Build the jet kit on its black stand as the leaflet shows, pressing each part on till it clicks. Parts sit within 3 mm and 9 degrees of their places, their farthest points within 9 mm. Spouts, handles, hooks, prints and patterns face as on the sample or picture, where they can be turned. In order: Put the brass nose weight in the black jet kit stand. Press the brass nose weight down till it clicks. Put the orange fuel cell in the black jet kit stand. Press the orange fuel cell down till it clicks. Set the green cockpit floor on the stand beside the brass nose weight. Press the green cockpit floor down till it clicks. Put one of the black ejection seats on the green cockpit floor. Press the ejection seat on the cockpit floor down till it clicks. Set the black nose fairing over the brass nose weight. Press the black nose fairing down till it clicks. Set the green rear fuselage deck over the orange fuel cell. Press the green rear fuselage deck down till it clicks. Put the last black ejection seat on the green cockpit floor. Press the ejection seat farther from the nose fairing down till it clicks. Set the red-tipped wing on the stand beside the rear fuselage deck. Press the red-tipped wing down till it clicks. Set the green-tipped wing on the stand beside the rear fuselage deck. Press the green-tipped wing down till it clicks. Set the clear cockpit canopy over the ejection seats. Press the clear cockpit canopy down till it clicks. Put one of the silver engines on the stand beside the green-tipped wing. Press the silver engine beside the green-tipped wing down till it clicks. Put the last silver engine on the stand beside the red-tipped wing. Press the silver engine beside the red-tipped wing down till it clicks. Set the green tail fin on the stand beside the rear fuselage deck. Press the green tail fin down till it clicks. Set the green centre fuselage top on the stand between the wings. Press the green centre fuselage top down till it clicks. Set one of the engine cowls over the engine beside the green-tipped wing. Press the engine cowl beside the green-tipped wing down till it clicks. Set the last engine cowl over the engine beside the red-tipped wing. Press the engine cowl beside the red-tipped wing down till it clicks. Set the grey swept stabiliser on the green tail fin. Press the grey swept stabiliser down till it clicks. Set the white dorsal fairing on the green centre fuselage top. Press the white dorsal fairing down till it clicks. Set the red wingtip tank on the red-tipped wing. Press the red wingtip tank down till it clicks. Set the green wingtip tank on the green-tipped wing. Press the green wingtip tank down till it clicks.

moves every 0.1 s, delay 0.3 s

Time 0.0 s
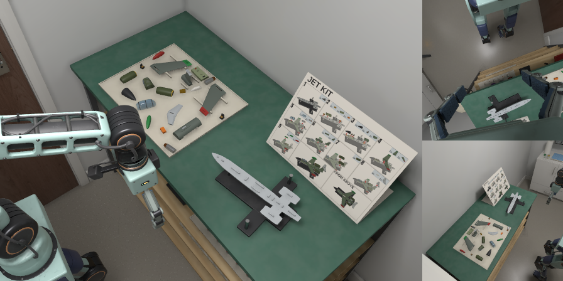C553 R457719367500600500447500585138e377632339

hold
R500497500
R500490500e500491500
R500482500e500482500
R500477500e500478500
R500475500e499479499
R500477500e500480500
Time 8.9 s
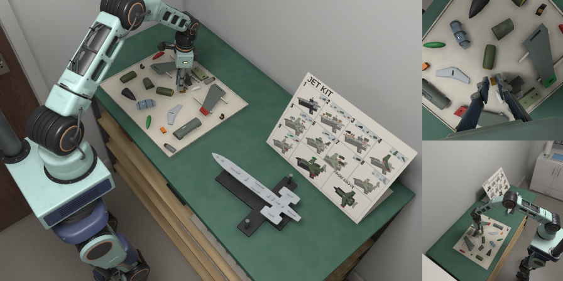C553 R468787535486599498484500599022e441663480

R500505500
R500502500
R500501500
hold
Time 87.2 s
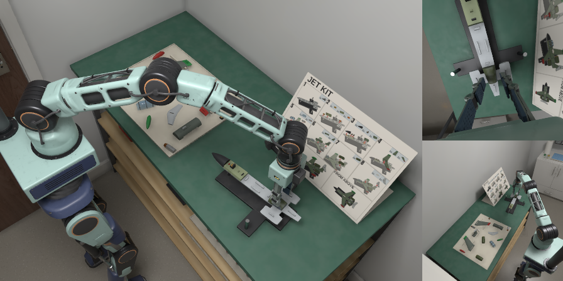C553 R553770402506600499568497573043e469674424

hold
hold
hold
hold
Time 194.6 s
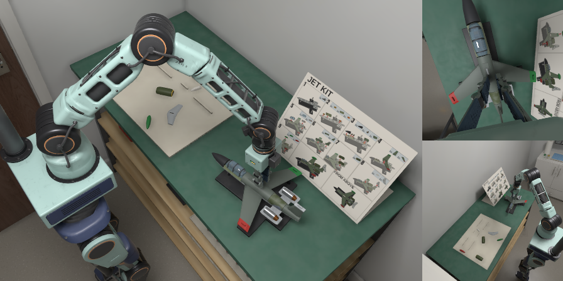C553 R538772416509600501567494574013e467646428

R500510500
R500512500
R500516500
R501520500
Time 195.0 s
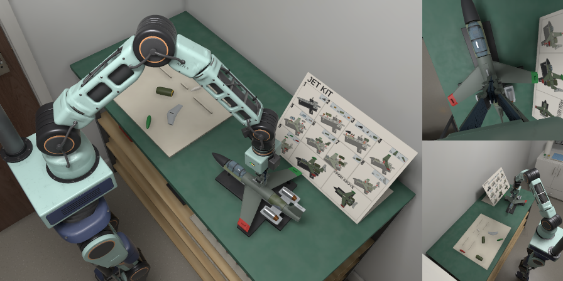C553 R538774416509600501568493573000e467647428

R500523500
R500524500499500500500
R500522500
R501516500
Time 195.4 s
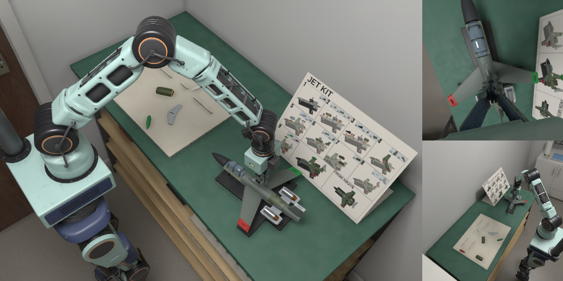C553 R538774416509600501568493573000e468648428

R501510500
R501505500
R501502500
R501501500
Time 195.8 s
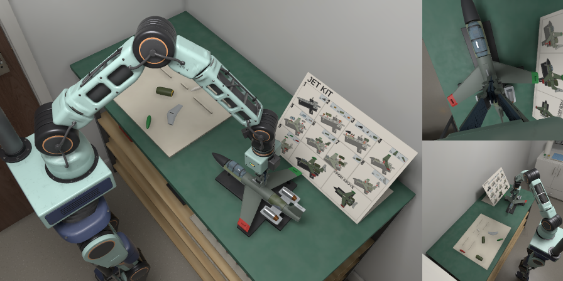C553 R538774416508600501568494573000e468648428

hold
hold
R501497500500500499540
R500493500500500500540
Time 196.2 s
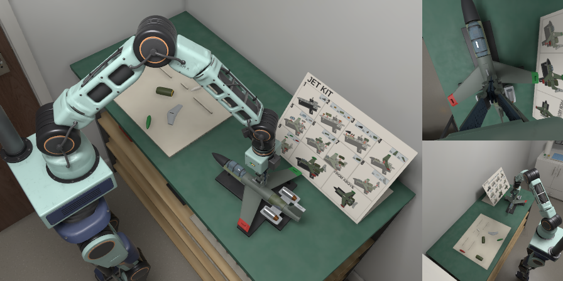C553 R538774416508600501568494573000e468648428

R498486503500500500540
R493480508500500500540
R480479522500500501540
R467481536500500501540
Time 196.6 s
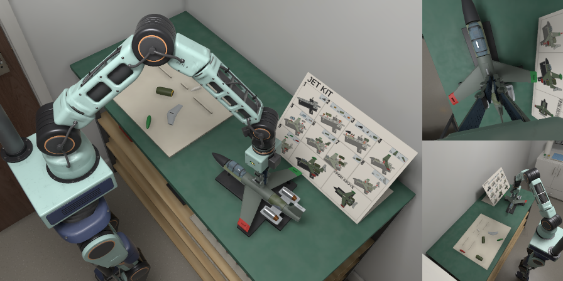C553 R538772416508600501568494573013e467647428

R460488544501501501530
R457495548501501502500
R456501549501501503500
R456503549
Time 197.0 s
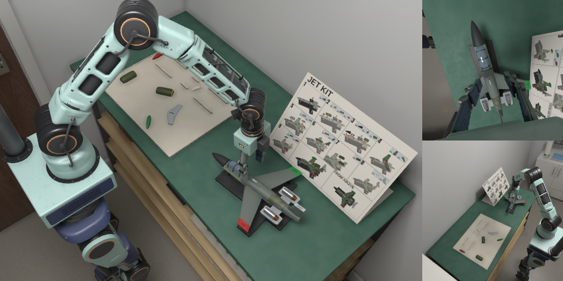C553 R528763427508600501568493573069e458639433

R456504549501501503500
R457506549501501503500
R457507549501501503500
R456508549501501503500
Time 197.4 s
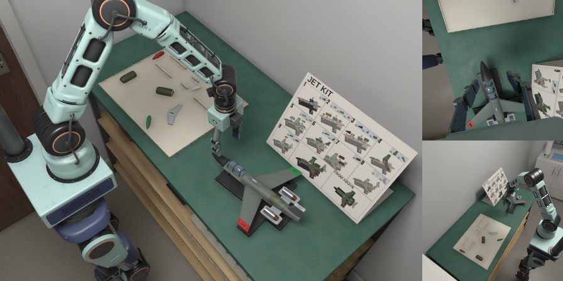C553 R509763448506600502569494572077e445632440

R456509548502501503500
R457509548502501503500
R457510548502501502500
R457510548502501502500
